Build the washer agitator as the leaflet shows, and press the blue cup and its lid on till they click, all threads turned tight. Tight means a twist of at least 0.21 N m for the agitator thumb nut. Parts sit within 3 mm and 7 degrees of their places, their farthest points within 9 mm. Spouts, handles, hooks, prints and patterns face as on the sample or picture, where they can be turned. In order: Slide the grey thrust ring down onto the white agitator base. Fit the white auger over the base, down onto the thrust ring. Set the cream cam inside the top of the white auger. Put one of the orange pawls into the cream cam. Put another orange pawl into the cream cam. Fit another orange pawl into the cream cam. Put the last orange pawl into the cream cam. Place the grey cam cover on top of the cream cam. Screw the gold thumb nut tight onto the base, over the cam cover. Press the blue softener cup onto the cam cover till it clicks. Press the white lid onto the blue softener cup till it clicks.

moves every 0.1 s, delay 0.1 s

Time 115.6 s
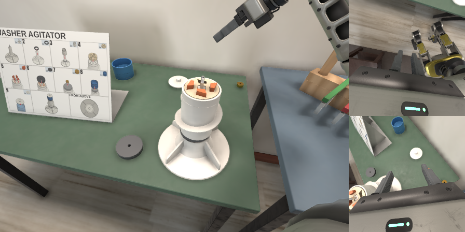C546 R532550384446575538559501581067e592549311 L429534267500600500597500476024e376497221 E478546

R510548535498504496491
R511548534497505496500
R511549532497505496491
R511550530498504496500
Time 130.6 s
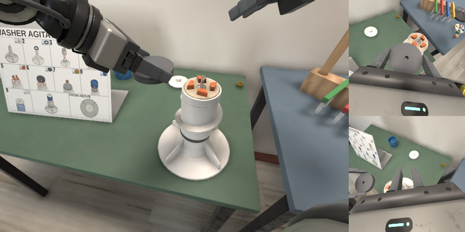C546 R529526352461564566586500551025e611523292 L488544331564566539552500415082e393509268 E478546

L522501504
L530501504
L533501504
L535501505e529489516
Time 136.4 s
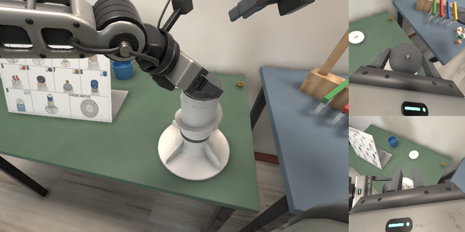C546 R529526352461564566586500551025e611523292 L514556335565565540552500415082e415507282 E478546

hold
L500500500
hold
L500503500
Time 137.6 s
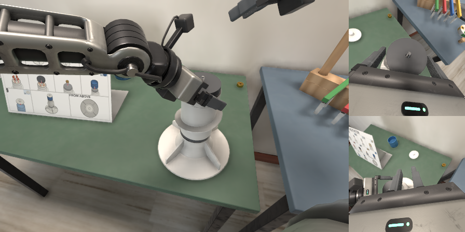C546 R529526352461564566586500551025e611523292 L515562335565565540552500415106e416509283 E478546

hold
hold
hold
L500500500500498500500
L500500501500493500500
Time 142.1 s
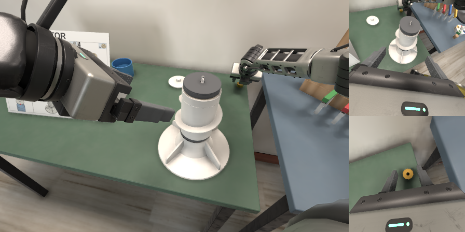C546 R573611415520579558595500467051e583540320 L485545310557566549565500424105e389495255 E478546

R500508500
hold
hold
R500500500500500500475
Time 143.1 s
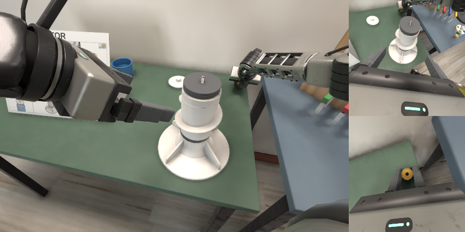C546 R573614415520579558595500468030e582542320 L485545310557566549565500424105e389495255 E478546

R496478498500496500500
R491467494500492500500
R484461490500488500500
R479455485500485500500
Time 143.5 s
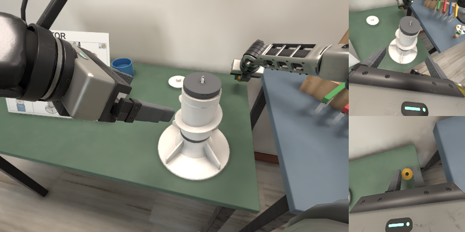C546 R570603413515579560597500476030e586538318 L485545310557566549565500424105e389495255 E478546

R475451481500483500500
R473449479500482500500e520481485
R472451477499482500500
R471452474499482500500
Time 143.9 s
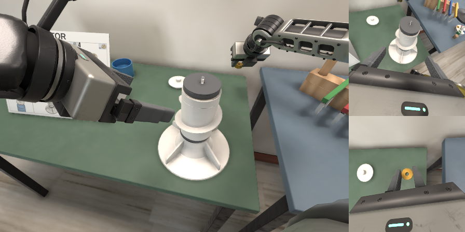C546 R558582405499578562600500502030e596531311 L485546310557566549565500424105e389496255 E478546

R471454472499481500500
R471455470500481501500
R470456468500482501500
R470459465499482500500
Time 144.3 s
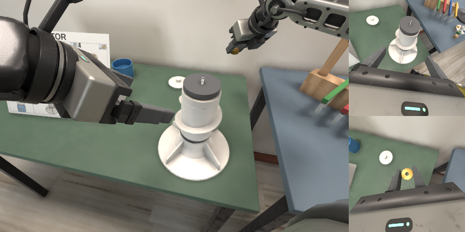C546 R545562392482578559595500530030e602526306 L485546310557566549565500424105e389496255 E478546

R470462462499481500500
R470466457500481500500
R471471453500482500500
R473478449499482500500
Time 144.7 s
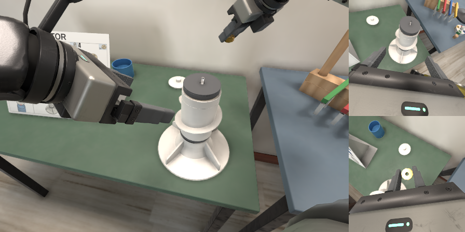C546 R532546375467578552584499555030e604524303 L485546310557566549565500424105e389496255 E478546

R474485446499482501500
R477494443499481501500
R480502443499482500500
R483508447499484500500
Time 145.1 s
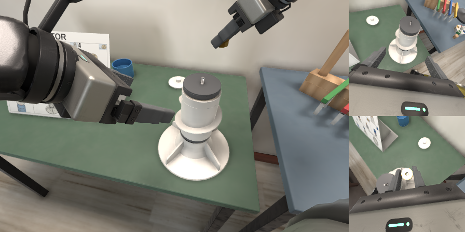C546 R522541351454579541565499576030e607523299 L485546310557566549565500424105e389496255 E478546

R487510454499486500500
R491509465499489501500
R494507476499492501500
R497504488499496500500
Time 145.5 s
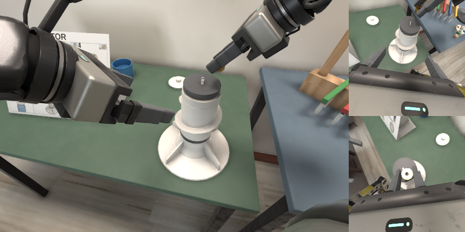C546 R516545333447579531550499587030e610525294 L485546310557566549565500424105e389496255 E478546

R499502497
hold
hold
R491501505
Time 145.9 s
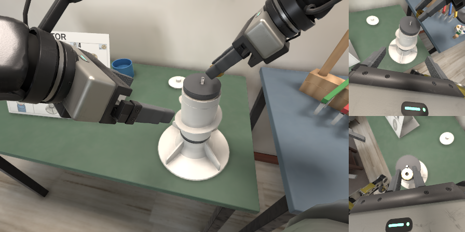C546 R516545331446579530548500588030e610525293 L485546310557566549565500424105e389496255 E478546

R484504509
R485507508
R492508504
R497507502
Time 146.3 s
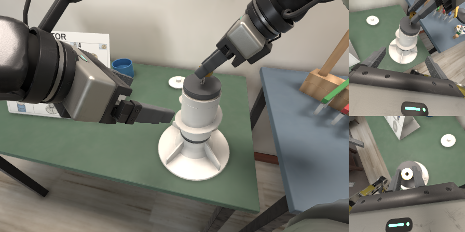C546 R511548334446579529548500588030e607524299 L485546310557566549565500424105e389496255 E478546

R499507500
R500507500
R500507500
hold
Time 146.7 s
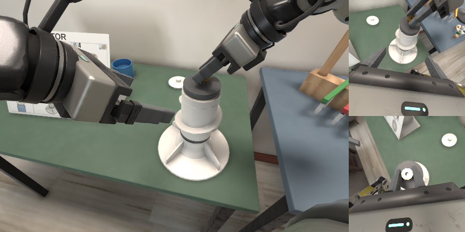C546 R510551334446579530548500588030e607525299 L485546310557566549565500424105e389496255 E478546

R500501500
hold
hold
R500501500500499500516
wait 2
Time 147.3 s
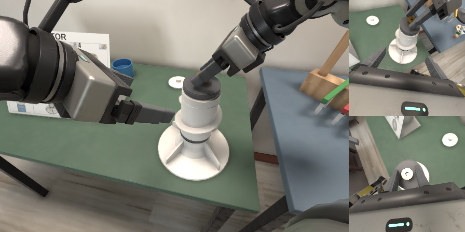C546 R510552334446579529547500588046e607525299 L485546310557566549565500424105e389496255 E478546

hold
R501495500
R502487499
R503486498499499499500
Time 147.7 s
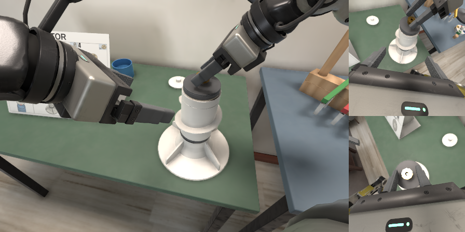C546 R510550334446579529547500588046e607525298 L485546310557566549565500424105e389496255 E478546

R502491498498497497500
R501496497497493493500
R501498495496489489500
R500499495495485485500
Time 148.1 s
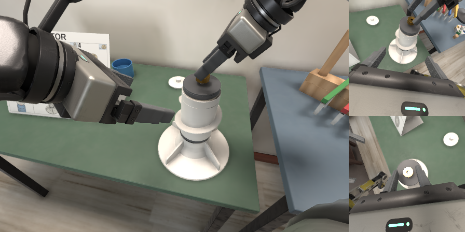C546 R511547333450584522540500591046e605524301 L485546310557566549565500424105e389496255 E478546

R500499496495482482500
R500499498495481480500
R500500500497480479500e467483524
R500501502498481480500
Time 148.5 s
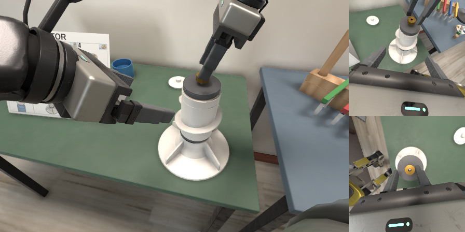C546 R511546331472596504514500599046e594519312 L485546310557566549565500424105e389495255 E478546

R501500503500484482500
R502500503501487486500
R502501502501491490500
R501501502501495494500
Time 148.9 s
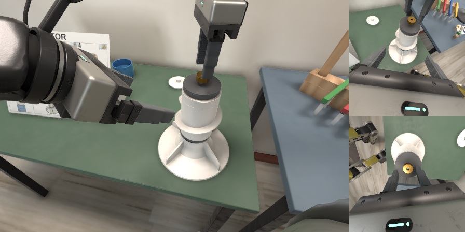C546 R512546332496600500490500600046e582513319 L485546310557566549565500424105e389495255 E478546

hold
R500500500500499499500
hold
hold
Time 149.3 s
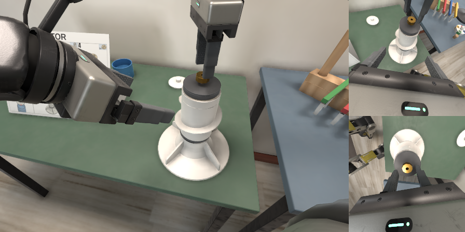C546 R512546333500600500487500599046e580513320 L485546310557566549565500424105e389495255 E478546

R500507500
R501513500
R501515501
R501513501
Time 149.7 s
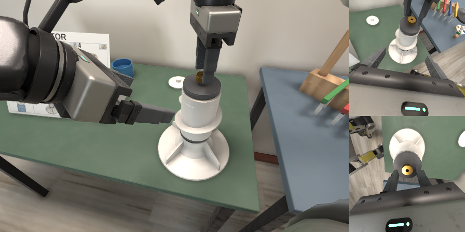C546 R512550333500600500487500599046e580514320 L485546310557566549565500424105e389496255 E478546

R501508500
hold
hold
hold
R500500500500500500478 L499510499500500500483
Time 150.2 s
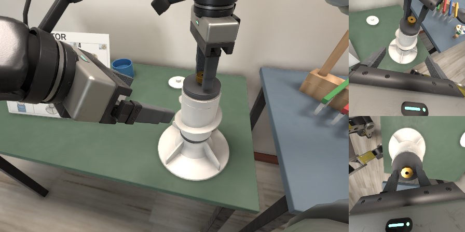C546 R512553333500600500487500599046e581516320 L485546310557566549565500424105e389496255 E478546

R500500500500503500500 L498521498500501500467
R499500500500522500500 L498533499500502499500
R499500500500542500500 L499543501501502499487
R499500500500551500500e502494498 L501550504501502500500e498538518
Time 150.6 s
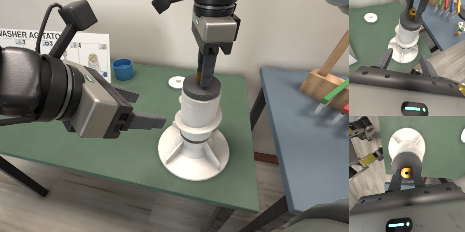C546 R512553333500600500501500600029e581515320 L484554310558566548564500423072e387501258 E478546

R500500500500553500500 L502554506500502500489e499544518
R500500501500552500500 L503556507500502499500e502549516
R500500501500552500500 L503555508501502499490e503547512
R500500501500553500500 L505550508501502500500
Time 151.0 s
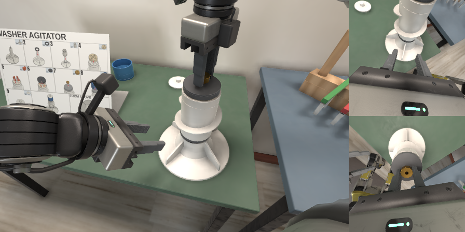C546 R512553333500600500571500570029e582513319 L485578312560565547561500421048e387520265 E478546

R500500501500553500500 L505542508500502500492
R500500502500552500500 L506530508
R501500502500552500500 L506520506500501500500
R501500501500553500500e501493497 L504510503
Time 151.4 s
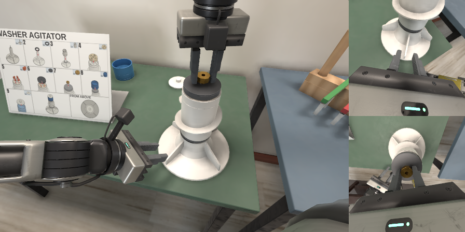C546 R512553333500600500600500498029e582511319 L488597315562564545559500419030e390536269 E478546

R501501501500553500500
R501501501500553500500
R501501501500553499500
R502501500500552499500
